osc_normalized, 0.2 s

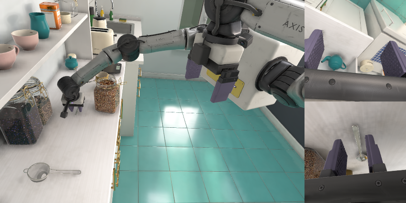R 665 -337 34, -12 -32 -94, 95 -32 -1, 33. L 390 221 465, 0 0 -100, 0 100 0, 94. Base. Camera 677 516 673, -38 -72 -58, -91 39 11

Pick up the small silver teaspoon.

[0.000, -0.004, -0.007, 0.000, 0.000, 0.000, 0.31, 0.000, 0.000, 0.000, 0.000, 0.000, 0.000, -1.00, 0.000, 0.000, 0.000]
